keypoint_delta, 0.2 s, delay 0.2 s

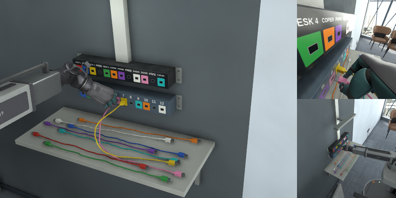R -185 669 1282, 23 85 46, 88 1 -47, 0, tips 16 34 121, 16 58 121, 7 32 69, -8 29 63, -17 31 56. Base. Camera 820, -2 46 89, 100 5 0

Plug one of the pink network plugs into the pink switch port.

R504500508t502517493i502486496m500500500r500500499l501500501 B500500500
